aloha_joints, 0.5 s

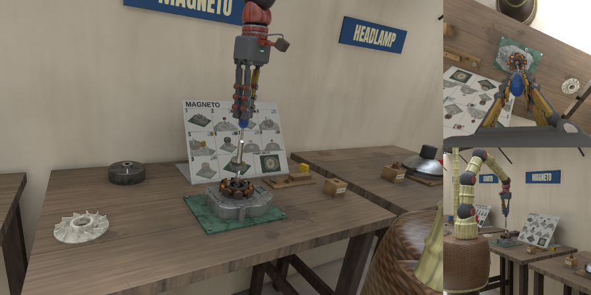R joints -47 6 21 93 0 59 1, 402 396 291, 0 -1 -100, -72 70 0, 24. Torso joints 265. Base. Camera -292 526 405, 95 -10 -30, -8 -99 10
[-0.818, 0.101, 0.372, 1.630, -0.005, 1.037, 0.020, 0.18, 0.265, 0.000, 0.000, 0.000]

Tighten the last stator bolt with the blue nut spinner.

[-0.852, 0.123, 0.376, 1.611, -0.006, 1.027, -0.740, 0.10, 0.266, 0.000, 0.000, 0.000]
